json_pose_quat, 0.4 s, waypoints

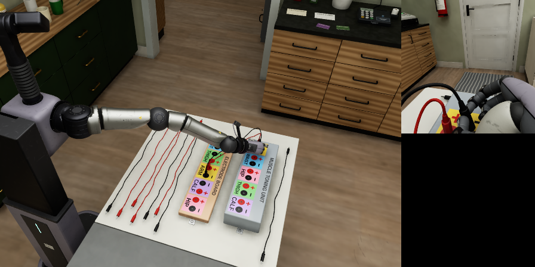R 440 -760 104, 80 -4 -60, -4 -100 0, 0, tips 16 30 89, 16 47 91, 6 38 53, -8 36 47. Base. Camera -641 -885 1185, 67 25 -69, 35 -94 1
{"arm": {"position": [0.440, -0.760, 0.104], "rotation": [0.011, 0.894, -0.018, 0.447], "gripper": 0.000, "thumb": [0.016, 0.030, 0.089], "index": [0.016, 0.047, 0.091], "middle": [0.006, 0.038, 0.053], "ring": [-0.008, 0.036, 0.047]}, "base": [0.000, 0.000, 0.000]}

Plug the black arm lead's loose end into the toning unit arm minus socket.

{"arm": {"position": [0.439, -0.759, 0.102], "rotation": [0.012, 0.893, -0.018, 0.450], "thumb": [0.018, 0.052, 0.073], "index": [0.021, 0.026, 0.074]}}
